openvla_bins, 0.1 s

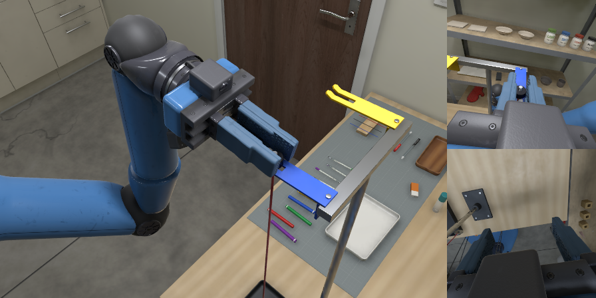R 319 437 712, 6 68 73, 73 47 -49, 94. L 54 4 401, 73 59 -36, -68 56 -46, 19. Camera 1097, -6 -68 -73

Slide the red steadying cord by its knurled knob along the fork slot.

128 128 128 128 128 128 255 128 128 128 128 128 128 126
